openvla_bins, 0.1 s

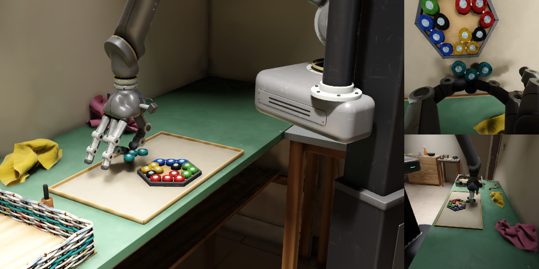R -202 44 1403, -2 94 33, -61 25 -76, 16, tips 0 -22 158, 30 108 169, 0 17 160, -30 109 169. Camera 589, 0 -94 -35

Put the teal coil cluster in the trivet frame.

142 129 124 128 141 132 2 128 128 128 128 128 128 128 128 128 128 128 128
